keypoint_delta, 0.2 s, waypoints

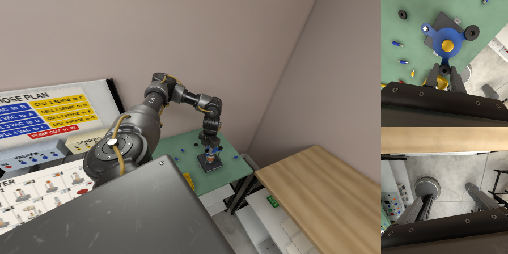R 572 313 -269, 0 100 0, 56 0 -83, 110. L 100 591 476, 0 100 0, 69 0 -72, 26. Head 56 41. Camera 1633, 0 65 76, 100 0 0

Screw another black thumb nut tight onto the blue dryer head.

R501501499500499500500500500 L501500499481500520518499482
